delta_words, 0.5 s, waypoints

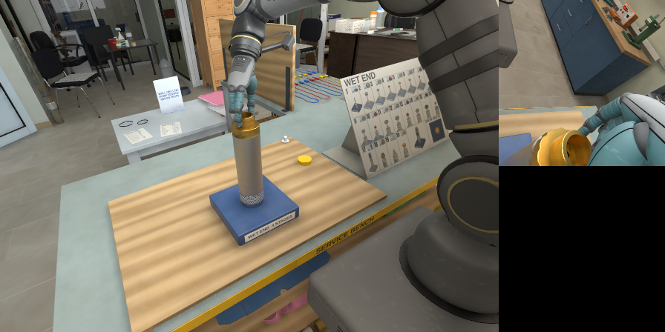R -25 217 508, 0 100 0, -40 0 -92, 29, tips 13 11 104, 13 68 105, 5 36 62. Base. Camera 1273, -4 56 83, 100 7 0

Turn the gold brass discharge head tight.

R left 1 near 2 cw 1 close 8t500505500i500495500m500500500 B500500500
